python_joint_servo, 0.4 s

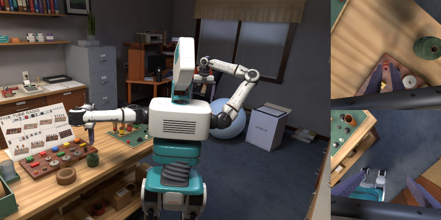R joints 148 36 -108 103 -42 98 -117, 341 -150 406, 0 0 -100, 0 -100 0, 128. L joints 82 117 -94 110 -91 78 91, 220 580 84, 0 0 -100, -99 -13 0, 22. Torso joints 382. Base. Camera -1086 44 884, 93 3 -37, 5 -100 5
right.servo_j([2.584, 0.621, -1.891, 1.789, -0.727, 1.716, -2.046])
right.gripper.move(0.128)
left.servo_j([1.427, 2.036, -1.635, 1.927, -1.581, 1.367, 1.594])
left.gripper.move(0.022)
torso.move(0.382)
base.move(0.000, 0.000, 0.000)

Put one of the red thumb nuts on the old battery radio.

left.servo_j([1.420, 2.032, -1.656, 1.916, -1.586, 1.339, 1.597])
left.gripper.move(0.000)
